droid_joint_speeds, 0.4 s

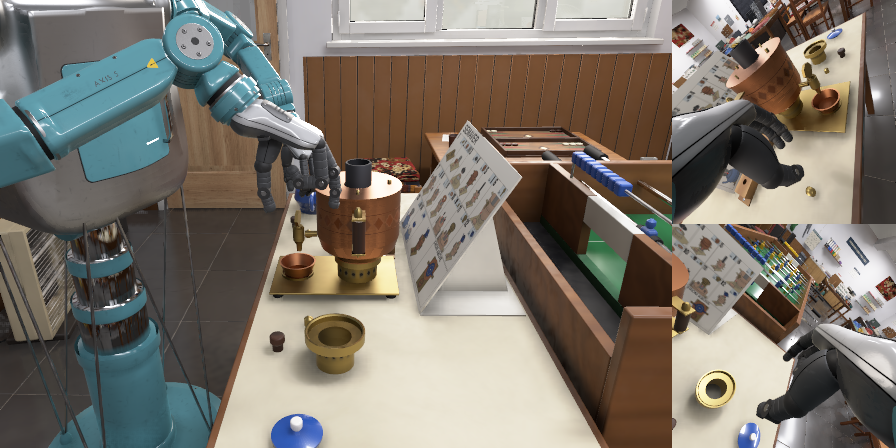R joints 61 33 -56 109 39 -79 41, 535 -107 289, 7 3 -100, 94 33 8, 47, tips 15 4 124, 15 89 125, 6 44 74. L joints -50 71 14 132 38 -29 26, 293 316 136, 0 -10 -99, -92 38 -4, 35, tips 15 -22 124, 24 -72 125, 7 -72 126. Torso joints 344. Base. Camera 842 -663 529, -39 83 -40, 91 42 -1

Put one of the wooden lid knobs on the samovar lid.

[0.00, 0.00, 0.00, 0.00, 0.00, 0.00, 0.00, 0.51, 0.000, 0.000, 0.000, 0.000, 0.000, 0.000, 0.000, 0.000, 0.000, -0.63, -0.03, 0.52, -0.31, 1.61, 0.34, -2.12, 0.63, 0.000, 0.000, 0.000, 0.000, 0.000, 0.000, 0.000, 0.000, 0.000, 0.000, 0.000, 0.000, 0.000]
